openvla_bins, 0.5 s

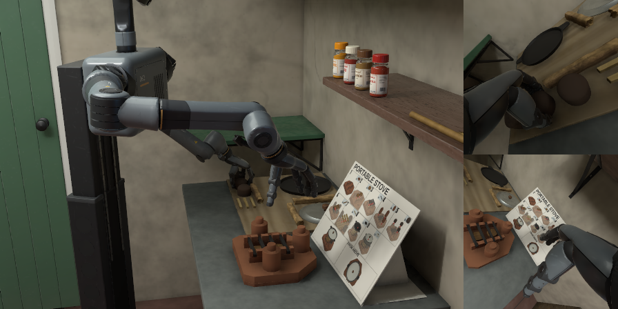R 144 105 1395, 3 95 31, 79 -21 57, 96, tips 17 -13 122, 29 106 123, 6 107 125, -18 107 121. L 40 123 2281, 3 95 31, -95 12 -28, 47, tips 16 -14 124, 26 -78 125, 6 -79 125, -13 -40 60. Base. Camera 845, -3 -95 -31

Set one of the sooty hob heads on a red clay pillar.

128 128 128 128 128 128 255 128 128 128 128 128 128 128 128 128 128 128 128 130 86 103 128 130 128 85 128 128 128 128 128 128 128 128 128 128 127 127 128 128 128
